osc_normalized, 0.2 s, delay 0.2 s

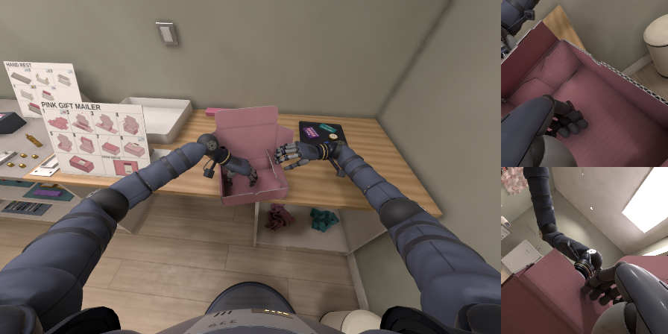R 564 -127 894, -2 80 -60, -23 58 78, 64, tips 15 7 124, 21 86 125, 4 87 125, -13 87 122, -28 89 109. L 529 35 817, 1 -1 -100, 5 100 -1, 68, tips 16 -2 124, 20 -85 125, 4 -85 125, -12 -88 122, -27 -90 109. Base. Head 0 49. Camera 125 0 1375, 66 0 -75, 0 -100 0

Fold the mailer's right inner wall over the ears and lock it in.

[-0.008, 0.036, -0.043, -0.118, -0.011, -0.016, -0.36, 0.000, 0.000, 0.000, 0.000, 0.000, 0.000, 0.000, 0.000, 0.000, 0.000, 0.000, 0.000, 0.000, 0.000, 0.000, 0.000, 0.000, 0.000, 0.000, 0.000, 0.000, -0.34, 0.000, 0.000, 0.000, 0.000, 0.000, 0.000, 0.000, 0.000, 0.000, 0.000, 0.000, 0.000, 0.000, 0.000, 0.000, 0.000, 0.000, 0.000, 0.000, 0.000]
